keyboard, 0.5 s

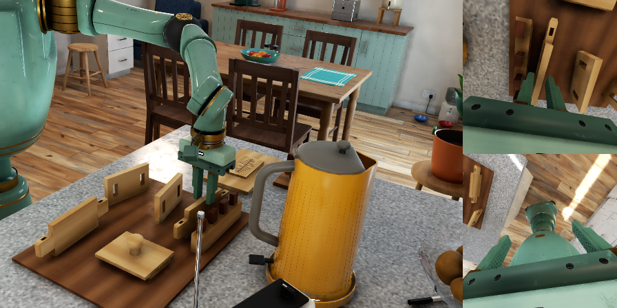R -611 121 816, 0 100 0, -98 0 -22, 110. L -19 481 818, 0 100 0, -85 0 53, 22. Base. Camera 568, 3 42 91, 100 -8 0

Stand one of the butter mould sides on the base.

L> f25 s1
